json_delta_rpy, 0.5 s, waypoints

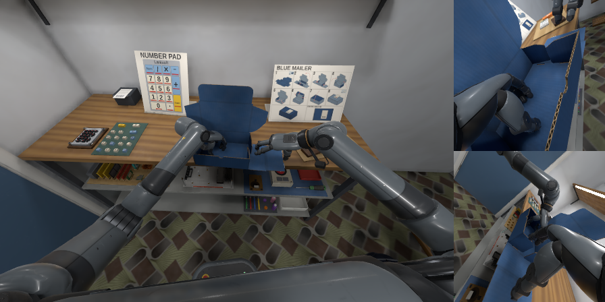R 497 -228 957, 30 9 -95, 30 94 18, 96, tips 17 -13 122, 29 107 123, 6 107 124, -13 40 67. L 604 -8 879, -4 -5 -100, -61 80 -2, 46, tips 17 -15 124, 26 -78 125, 6 -78 125, -13 -40 67. Base. Head -6 49. Camera 123 -7 1435, 65 -7 -76, -10 -100 0

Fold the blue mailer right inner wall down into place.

{"right": {"position": {"x": -62.7, "y": -87.4, "z": -58.4}, "rotation": {"roll": -7.7, "pitch": -33.1, "yaw": 4.3}, "thumb": {"thumb_x": 0.0, "thumb_y": -0.2, "thumb_z": 0.4}, "index": {"index_x": 0.0, "index_y": -1.3, "index_z": 0.1}, "middle": {"middle_x": 0.0, "middle_y": 0.6, "middle_z": 0.9}, "ring": {"ring_x": -0.2, "ring_y": 0.1, "ring_z": -0.6}}, "left": {"position": {"x": -0.7, "y": 1.9, "z": -15.7}, "rotation": {"roll": 0.3, "pitch": 1.2, "yaw": 0.1}, "grip": 0.59, "thumb": {"thumb_x": -0.1, "thumb_y": 5.1, "thumb_z": 0.0}, "index": {"index_x": -0.4, "index_y": 0.1, "index_z": -0.1}, "middle": {"middle_x": 0.0, "middle_y": -11.0, "middle_z": 2.8}, "ring": {"ring_x": 0.0, "ring_y": 0.0, "ring_z": 0.1}}, "head": {"pan": -0.1, "tilt": 0.0}}
